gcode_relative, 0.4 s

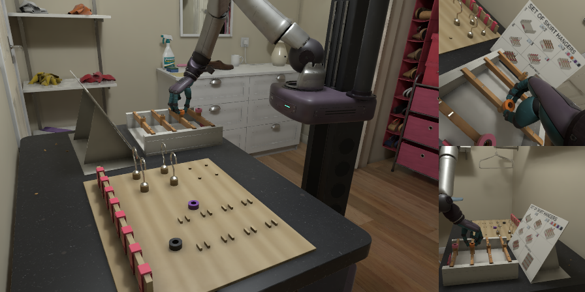R 434 -299 855, 0 1 -100, 93 38 0, 21, tips 16 28 124, 24 63 125, 6 64 125, -10 43 56, -22 42 51. Base. Camera 649 987 1223, -27 -89 -37, -96 28 3

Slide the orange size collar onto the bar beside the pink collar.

G91 G1 X0.0 Y0.0 Z0.0 A0.0 B0.0 C0.0 S25.7
M100 (thumb) -1.6 -18.5 4.1
M100 (index) 1.7 12.2 2.7
M100 (middle) 0.3 9.2 2.3
